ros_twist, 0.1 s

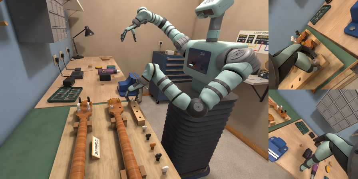R 465 -314 358, 0 0 -100, 100 0 0, 81, tips 13 -10 103, 18 89 104, 3 90 105. L 515 39 58, 0 0 -100, -100 -1 0, 27, tips 12 -20 104, 20 -59 105, 5 -59 105. Base. Camera 697 663 423, -26 -87 -42, -96 27 6

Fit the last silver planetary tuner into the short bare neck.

right_twist: {linear: {x: 0.000, y: 0.000, z: 0.000}, angular: {x: 0.00, y: 0.00, z: 0.00}}
right_gripper: {position: 0.081}
right_thumb: {thumb_x: 0.000, thumb_y: 0.000, thumb_z: 0.000}
right_index: {index_x: 0.000, index_y: 0.000, index_z: 0.000}
right_middle: {middle_x: 0.000, middle_y: 0.000, middle_z: 0.000}
left_twist: {linear: {x: -0.005, y: 0.006, z: -0.006}, angular: {x: 0.00, y: 0.00, z: 0.00}}
left_gripper: {position: 0.027}
left_thumb: {thumb_x: 0.000, thumb_y: 0.000, thumb_z: 0.000}
left_index: {index_x: 0.000, index_y: 0.000, index_z: 0.000}
left_middle: {middle_x: 0.000, middle_y: 0.000, middle_z: 0.000}
cmd_vel: {linear: {x: 0.000, y: 0.000}, angular: {z: 0.00}}
